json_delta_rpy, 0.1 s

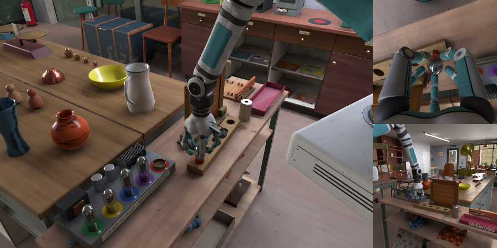R 520 171 88, 0 0 -100, 72 69 0, 47, tips 0 -32 146, 30 -10 147, 19 25 147, -18 25 146, -30 -9 147. Base. Camera -105 638 746, 68 -45 -58, -55 -83 0

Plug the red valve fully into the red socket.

{"arm": {"position": {"x": 0.0, "y": 0.1, "z": -1.3}}}
